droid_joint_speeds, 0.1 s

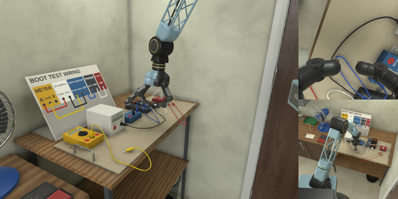R joints 25 41 -2 107 11 28 -43, 659 -279 115, 10 3 -99, 99 11 10, 22, tips 0 -24 158, 30 125 157, 0 22 160, -30 125 156. Torso joints 596. Base. Camera 449 606 452, 24 -92 -32, -97 -26 0

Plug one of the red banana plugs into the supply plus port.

[-0.21, 0.04, -0.43, -0.06, 0.24, 0.24, 0.90, 0.85, 0.000, 0.000, 0.000, 0.000, 0.000, 0.000, 0.000, 0.000, 0.000, 0.000, 0.000, 0.000, 0.000, 0.000, 0.000, 0.00]
